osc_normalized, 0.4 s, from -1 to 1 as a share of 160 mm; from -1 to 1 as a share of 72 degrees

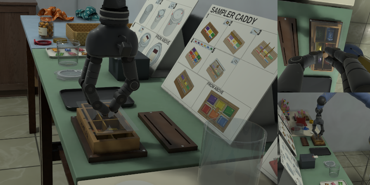R 690 -209 82, -3 1 -100, -94 -34 3, 5, tips 0 -14 176, 15 11 177, -15 15 178. Camera 735 -1021 390, 2 95 -32, 100 0 6

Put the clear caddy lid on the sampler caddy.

[0.007, 0.007, -0.045, 0.005, 0.003, 0.004, 1.00, 0.000, 0.000, 0.000, 0.000, 0.000, 0.000, 0.000, 0.000, 0.000]
